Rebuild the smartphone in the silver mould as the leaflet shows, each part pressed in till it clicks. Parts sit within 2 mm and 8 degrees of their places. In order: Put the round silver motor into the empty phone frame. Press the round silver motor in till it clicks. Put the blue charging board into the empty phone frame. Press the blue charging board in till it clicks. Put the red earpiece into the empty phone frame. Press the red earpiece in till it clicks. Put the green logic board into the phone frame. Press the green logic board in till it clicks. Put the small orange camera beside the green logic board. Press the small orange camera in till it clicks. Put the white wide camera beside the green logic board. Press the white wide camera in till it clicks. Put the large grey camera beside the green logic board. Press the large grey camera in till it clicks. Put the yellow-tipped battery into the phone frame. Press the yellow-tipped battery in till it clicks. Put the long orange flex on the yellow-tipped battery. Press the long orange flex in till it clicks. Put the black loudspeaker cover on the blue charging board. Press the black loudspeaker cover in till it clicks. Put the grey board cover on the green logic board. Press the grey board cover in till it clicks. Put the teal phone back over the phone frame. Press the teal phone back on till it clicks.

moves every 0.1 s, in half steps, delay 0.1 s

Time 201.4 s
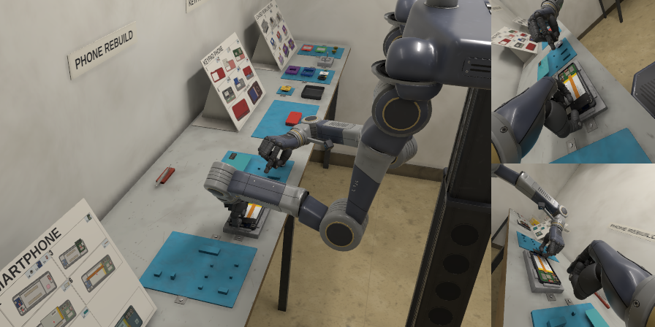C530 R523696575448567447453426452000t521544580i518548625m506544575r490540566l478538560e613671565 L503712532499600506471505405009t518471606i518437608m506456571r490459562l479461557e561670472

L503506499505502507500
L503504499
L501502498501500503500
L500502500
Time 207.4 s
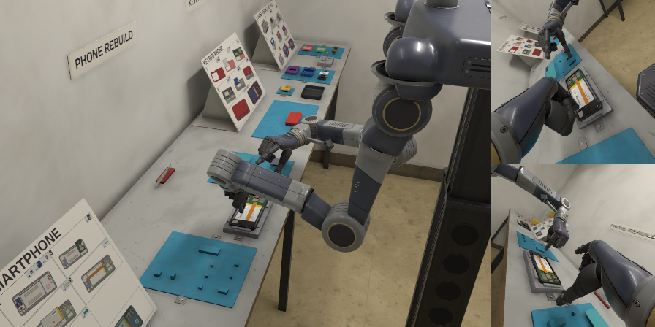C530 R523696575448567447453426452072t515488623i516606624m506544575r490540566l478539559e613671565 L503702531495600508470506405000t521456580i518452625m506457574r490460566l478461560e561670472

R508506542529486473500t500515501i500488502 L503504495517486494500
R514510568549478459500t499515499i499486501 L503508490528476491500
R519516592565470452500t499511494i499487495 L504508489539468488500
R523518608562466457500t500511486i499489488 L507512488547462490500
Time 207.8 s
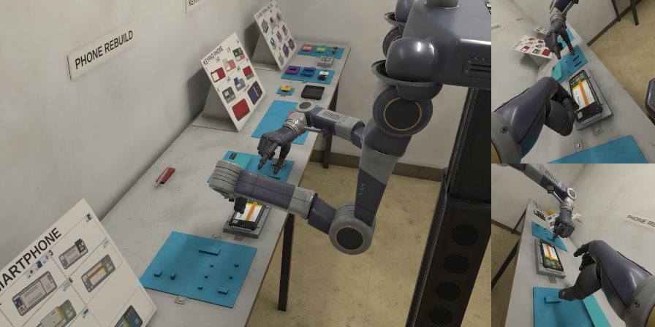C530 R526699587472589464447455428049t515504623i515592625m506544575r490540566l478539559e597671572 L504703531499597524484523404000t521456580i518452625m506457574r490460566l478461560e569671470

R527518610550466469500t501510484i501489483 L508514486548462493500
R528518604536468481500t501505496i500498498m500500499r500501499 L509514489543466497500
R527518594522470490500t499501500i500498498m500500498r500501498l501500499 L508514491537470500500
R522520570510476494500t499500500i500499499m500500499r500501500l501500500e481482554 L506518494524480502500
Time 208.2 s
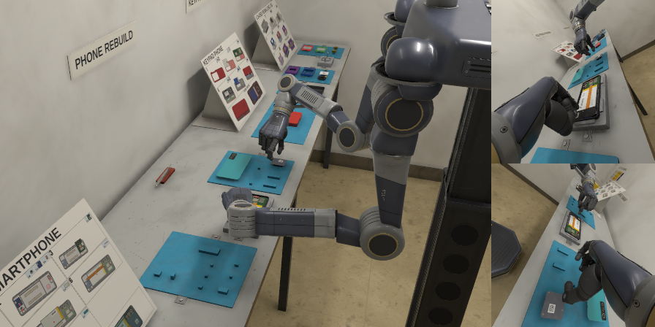C530 R532704612497600493462492408033t516514611i515581614m506544574r490540566l478539559e584666584 L505706530492584554511555417000t521456580i518452625m506457574r490460566l478461560e584671468

R514522545505484499500t500501497m500500499r500500499l500500499 L502518497511490502500
R506520522503492499500m500500499l500500499 L502516497
R501512505t500500499m500500498r500500498 L502512497502500501500
R501506498l500500499 L501510498
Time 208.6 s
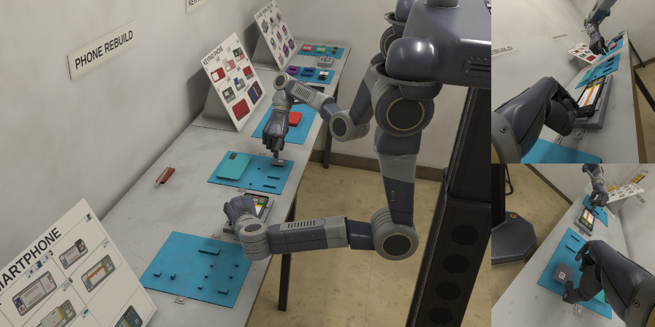C530 R535708621499600496472496404031t516515609i515579611m506544572r490541564l479539558e583665590 L505709529488579560516561423000t521456580i518452625m506457574r490460566l478461560e586671468

L501510498
Rm500500503r500500502l500500502 L503512499i500501500
Rt500501500m500500502r500500501l501500501 L503514499
Rm501500500l501500500 L502516501
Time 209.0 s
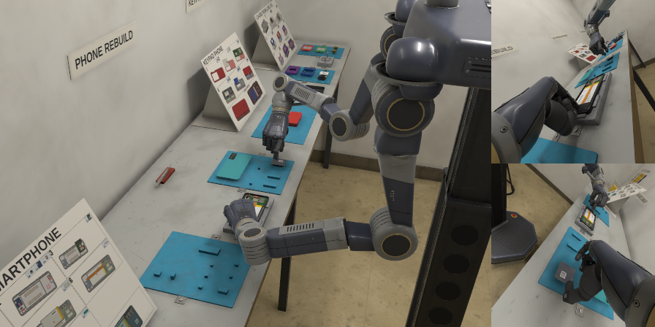C530 R535709621499600496472496404031t515515609i515579611m506543573r490541564l478539559e583665590 L505711529487578561516562423000t521456580i517450625m506457574r490460566l478461560e585671468

Rm500500498r500500499 L502520501i500503499
Rl500500499 L502524501
Rr500500499l500500499 L502524501i500504499
Rm500500499 L502526501i501505498
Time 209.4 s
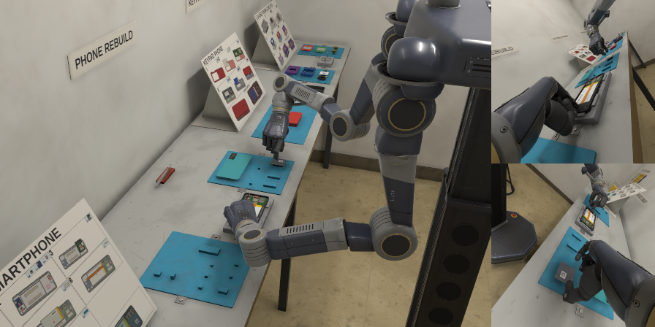C530 R535709620499600496472496404031t515516609i515579611m506544571r490540564l479539558e583665590 L505711529487578562515563424000t521456580i517449626m506457574r490460566l478461560e585671468

L501524503i501506498
L501520503i501505498
L500514504i501510497
L500506504i502511496
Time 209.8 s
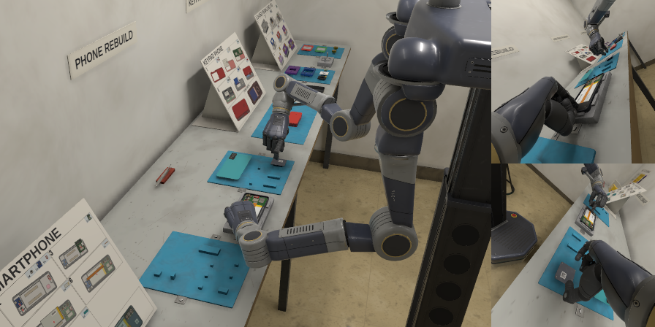C530 R535709620499600496472496404031t515516609i515579611m506544571r490540563l479539557e583665590 L505711529487578562515563424000t521456580i517448626m506457574r490460566l478461560e585671468

R500498500 L501498503i502511496
L503490499i501507497
L504480498i501507497
L504470498i501505498
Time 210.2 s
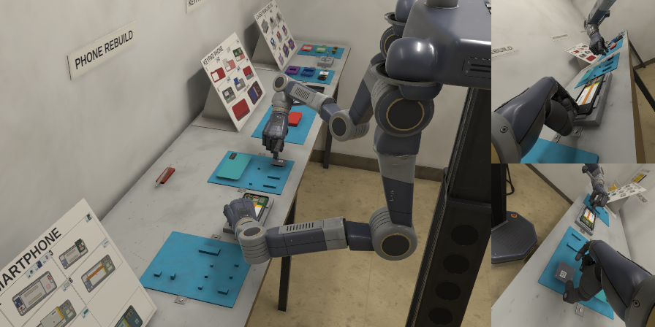C530 R534709621499600496472496404031t515516609i515579611m506544571r490540563l479539557e583665590 L505709529487579560516562423000t521456580i518457623m506457574r490460566l478461560e586671468

L503464499i500498501
L503470499i499496502
L501482498i499495502
L501492498i499496502
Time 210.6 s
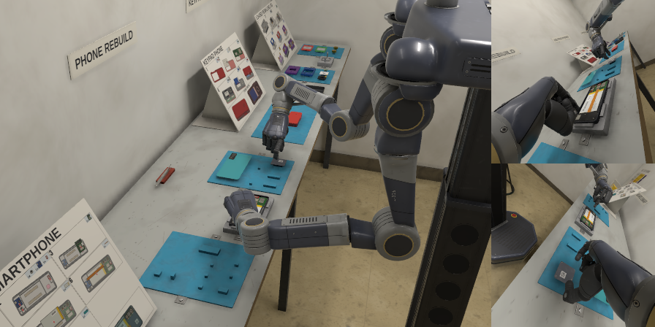C530 R535709621499600496472496404031t515516609i515579611m506544571r490540563l479539557e583665590 L505703529487579560516562423000t521456580i518454624m506457574r490460566l478461560e587671467

hold
hold
R503506499
R503512499
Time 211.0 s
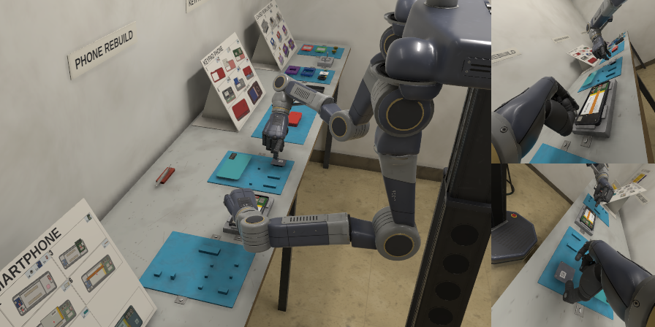C530 R535709621499600496472496404031t515516609i515579611m506544571r490540563l479539557e583665590 L505702529487579560516562423000t521456580i517452624m506457574r490460566l478461560e587671467

R501520498
R501524498
R503522499502500501500
R503518499
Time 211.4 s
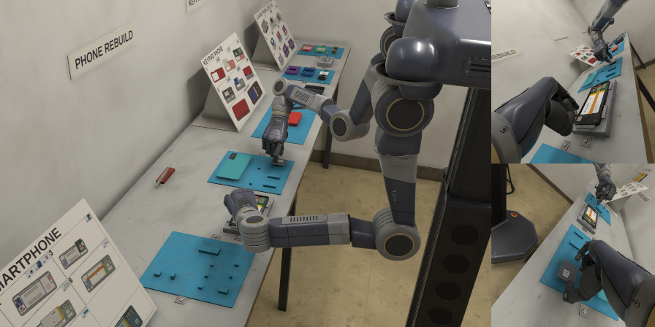C530 R535714621499600496472496404031t515516609i515579611m506544571r490540563l479539557e584665590 L505702529487579560516562423000t521456580i517452624m506457574r490460566l478461560e587671467

R503512499
R500506500
R501502498
hold
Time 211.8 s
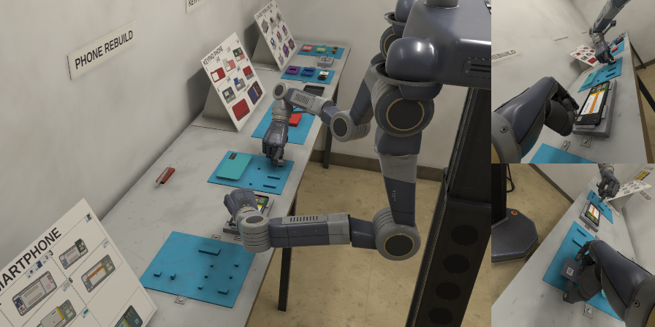C530 R535716621499600496472496404031t515516609i515579611m506544571r490540563l479539557e584665590 L505702529487579560516562423000t521456580i517452624m506457574r490460566l478461560e587671467

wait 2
Rt501503497i501497496m500500504r500500503l500500502
hold
Ri501497498
Rt501504500i501495500
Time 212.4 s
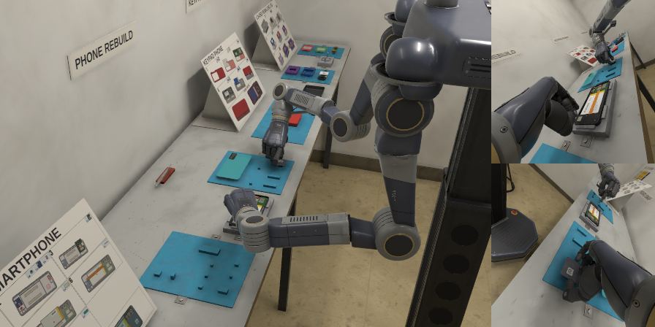C530 R535716621499600497472496404026t516519606i516576607m506543574r490540566l479539559e584665590 L505702529487579560516562423000t521456580i517452624m506457574r490460566l478461560e587671467

hold
Rt500503500i500495500
Rt500500499i500498499m500500499r500500499
Ri500497498m500500497r500500497l500500498
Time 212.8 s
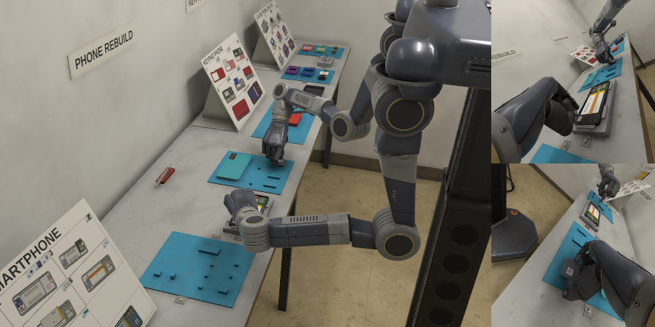C530 R535716621499600497472496404024t517519606i516573608m506544574r490540566l479539559e584665590 L505702529487579560516562423000t521456580i517452624m506457574r490460566l478461560e587671467

Rt500501499
Rt499503499m500500497r500500497l500500497
Rt499502500i500497500m500500497r500500497
hold
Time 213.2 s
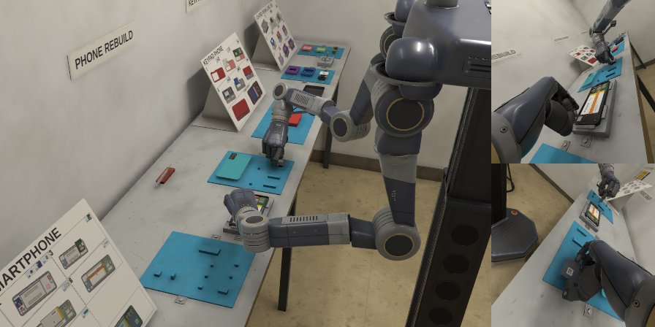C530 R535716621499600497472496404024t516520606i516574608m506544570r490540562l478539556e584665590 L505702529487579560516562423000t521456580i517452624m506457574r490460566l478461560e587671467

hold
L502486473509500501500
L502474448519500504500
L504472440520500505500
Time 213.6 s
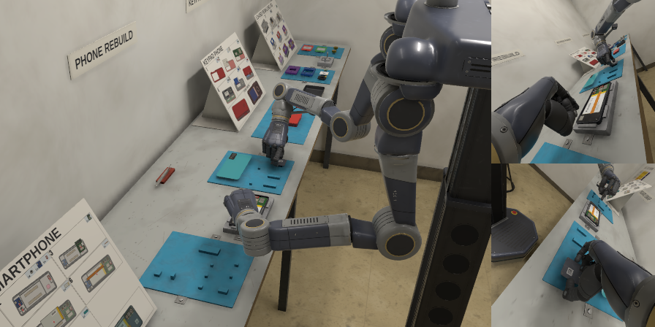C530 R535716621499600497472496404024t516520607i516573608m506544569r490540561l478539556e584665590 L505699522486573567515569429000t521456580i517452624m506457574r490460566l478461560e588671468

R501498498 L505476443519500504500
R500494500 L504486465512500503500
R501490498 L502494489
R500482496
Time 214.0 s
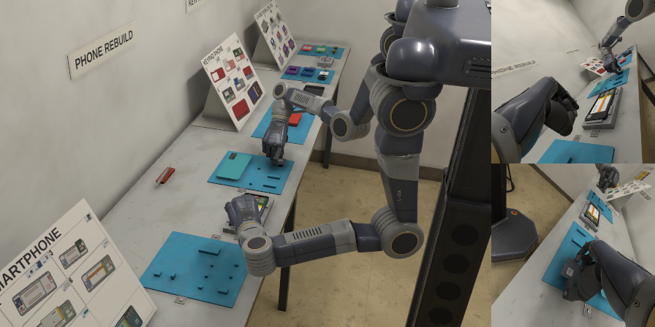C530 R535715621499600497472496404024t516520607i516573608m506544569r490540561l478539556e584665590 L506696516485567572514574434000t521456580i517452624m506457574r490460566l478461560e588671469

R498472487
R491468467
R484470443
R478478418 L501500498
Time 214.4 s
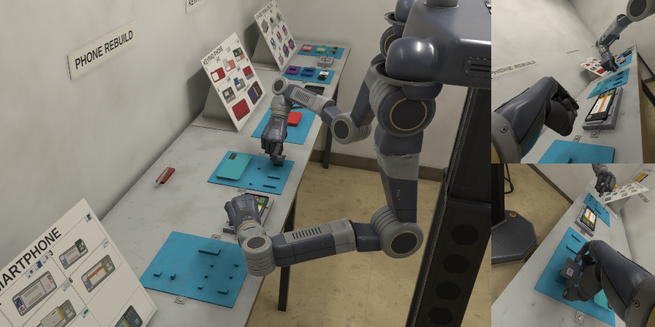C530 R532709614499600497472497404024t516520607i516573608m506544569r490540561l478539556e585666586 L506696517485568572514574434000t521456580i517452624m506457574r490460566l478461560e588671469

R473486399
R470494391
R468498387
R469498385
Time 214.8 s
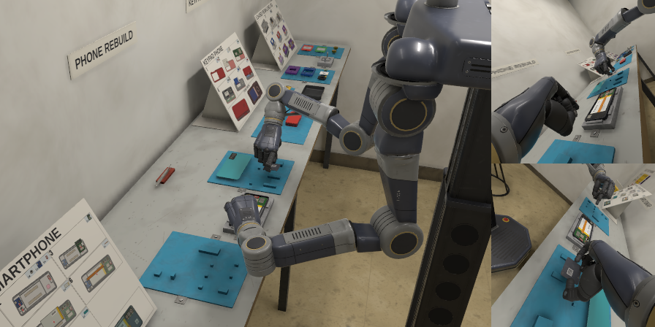C530 R524707587499600497472497404024t516520607i516573608m506544569r490540561l478539556e590669576 L506696516485568572514574434000t521456580i517452624m506457574r490460566l478461560e588671469

R470500388
R470504395
R473506406
R481510429
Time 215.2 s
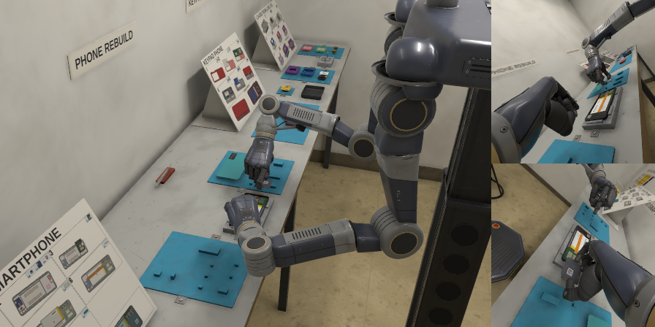C530 R519708567499600497472497404024t516520607i516573608m506544569r490540561l478539556e593670572 L506696516485568572514574434000t521456580i517452624m506457574r490460566l478461560e588671469

R487516451
R494514474
R499510490
hold
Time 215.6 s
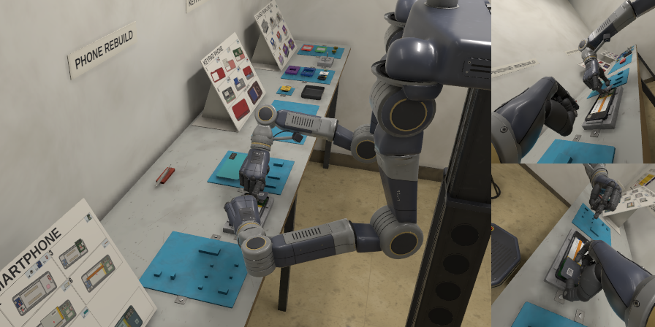C530 R516711560499600497472497404024t516520607i516573608m506544569r490540561l478539556e594670571 L505696516485568572514574434000t521456580i517452624m506457574r490460566l478461560e588671469

hold
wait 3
R502500501
R503502499501500503500
R501504498503500506500
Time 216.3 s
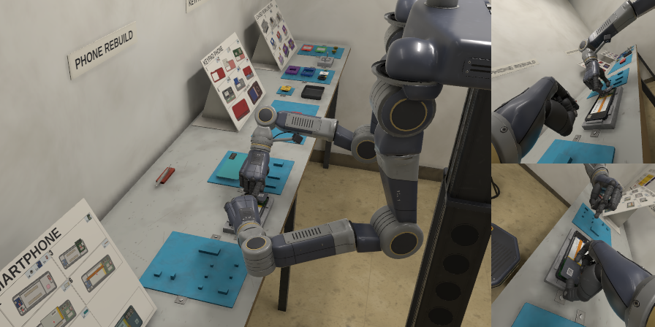C530 R516712560498600497472497404024t516520607i516573608m506544569r490540561l478539556e594670571 L505696516485568572514574434000t521456580i517452624m506457574r490460566l478461560e588671469

R501504498505500507500
R501506498505502507500
R501506498503502506500
R501504498
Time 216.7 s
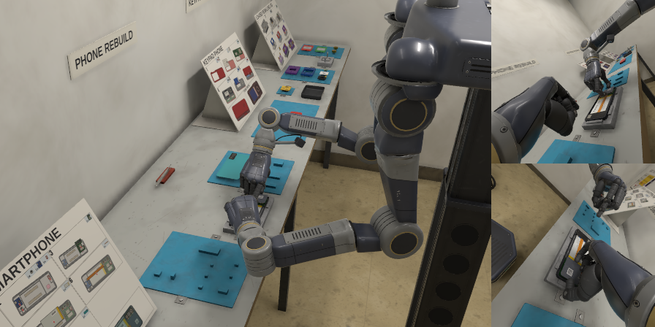C530 R516713559493600500471498404024t516520607i516573608m506544569r490540561l478539556e597671571 L506696516485568572514574434000t521456580i517452624m506457574r490460566l478461560e588671469

hold
R503502499
hold
Rt500502499m500500499r499501499l501501499
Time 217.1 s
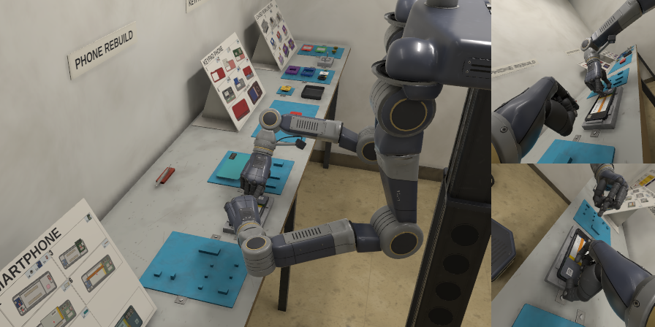C530 R516713559493600500471498404024t516519607i516573608m506544569r490540561l478539556e598671571 L506696516485568572514574434000t521456580i517452624m506457574r490460566l478461560e588671469

hold
hold
Rt500501500i500499500
R502498501t499500500i500499500m500500501l500499501
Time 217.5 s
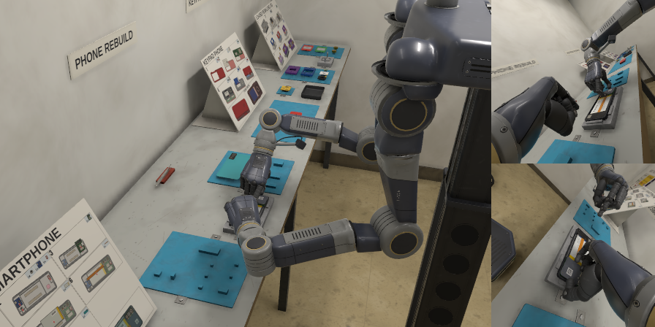C530 R516713559493600500471498404024t517520607i516573608m506544568r490541560l479540555e598671571 L506696516485568572514574434000t521456580i517452624m506457574r490460566l478461560e588671469

Rt500498500i500502500r500499500
Rt498497500i500503500
Rt498496501i500505500
Rt498496501i499504500
